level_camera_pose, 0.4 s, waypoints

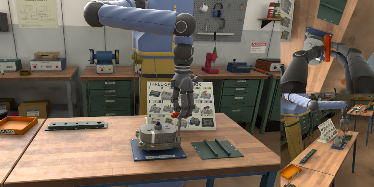R 181 352 827, 3 100 -4, 36 -5 -93, 12, tips 0 -17 177, 15 16 178, -15 18 178. Base. Camera 552, 1 31 95, 100 -2 0
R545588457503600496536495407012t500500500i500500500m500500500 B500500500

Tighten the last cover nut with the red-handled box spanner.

R545588457502600495507495400000t500525488i500483493m500478491
